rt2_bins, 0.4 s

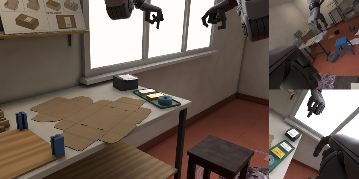R 436 -232 390, 7 8 -99, 66 74 11, 30, tips 15 16 109, 24 77 110, 5 44 74, -11 40 66, -27 37 59. L 539 39 385, 1 -29 -96, -4 96 -29, 0, tips 21 -44 81, 20 -47 125, 5 -43 75, -11 -40 66, -27 -38 59. Base. Camera -822 -95 472, 94 17 -31, 19 -98 3

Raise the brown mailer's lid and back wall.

0 128 128 128 128 128 128 176 128 128 128 128 128 128 128 128 128 128 128 128 128 128 128 128 128 128 128 128 128 255 128 128 128 128 128 128 128 128 128 128 128 128 128 128 128 126 122 135
